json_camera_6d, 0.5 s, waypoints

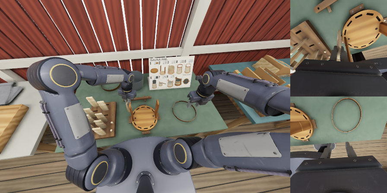R 290 53 588, 0 58 82, 99 -11 7, 45. L -124 45 697, -8 72 69, 93 31 -21, 9. Base. Camera 771, 0 -57 -82
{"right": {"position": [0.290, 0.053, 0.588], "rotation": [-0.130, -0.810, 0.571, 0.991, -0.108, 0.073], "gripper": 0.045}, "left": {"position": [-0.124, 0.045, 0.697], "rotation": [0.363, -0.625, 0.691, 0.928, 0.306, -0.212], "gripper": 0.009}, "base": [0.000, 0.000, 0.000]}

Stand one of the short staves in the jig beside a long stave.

{"right": {"position": [0.290, 0.053, 0.588], "rotation": [-0.130, -0.810, 0.572, 0.992, -0.108, 0.072], "gripper": 0.045}, "left": {"position": [-0.105, 0.057, 0.701], "rotation": [0.369, -0.624, 0.689, 0.926, 0.311, -0.214], "gripper": 0.000}, "base": [0.000, 0.000, 0.000]}
